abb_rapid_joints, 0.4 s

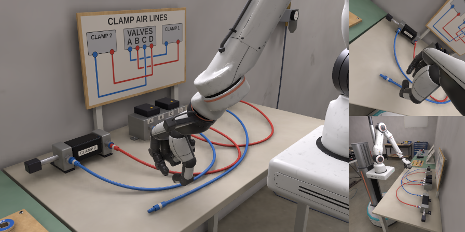R joints -60 11 139 -80 44 116, 367 297 55, 0 -2 -100, 99 -15 1, 10, tips 25 44 155, 25 90 157, 9 62 105, -14 57 94, -31 55 84. Torso joints 522. Base. Camera -125 802 473, 65 -68 -34, -72 -69 -1
MoveAbsJ [-60.3,11.1,139.0,-80.4,43.9,116.5], vmax, fine, tool0;
g_MoveTo 10.1;
Set_thumb [24.5,44.1,154.7];
Set_index [24.8,89.5,156.6];
Set_middle [8.7,61.5,105.2];
Set_ring [-14.0,57.1,93.5];
Set_little [-30.6,55.1,84.2];
Set_torso [522.4];
Set_base [0.0,0.0,0.0];

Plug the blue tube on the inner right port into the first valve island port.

MoveAbsJ [-62.6,16.2,137.3,-83.9,41.9,123.2], vmax, fine, tool0;
g_MoveTo 9.7;
Set_thumb [24.5,43.9,154.7];
Set_index [24.8,89.3,156.4];
Set_middle [8.3,61.8,104.9];
Set_ring [-14.1,57.1,93.5];
Set_little [-30.3,55.1,84.2];
